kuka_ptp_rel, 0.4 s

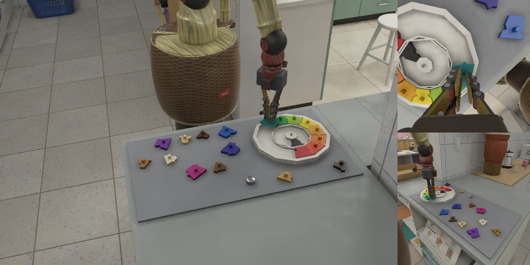R joints 3 13 39 104 0 24 66, 493 -25 71, 0 0 -100, -93 -36 0, 10. Torso joints 316. Base. Camera 1355 -893 922, -67 44 -60, 58 81 -6

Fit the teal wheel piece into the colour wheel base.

PTP_REL {A1 0.20, A2 0.08, A3 -0.01, A4 -0.09, A5 0.00, A6 0.01, A7 -0.20}
GRIP(6.3)
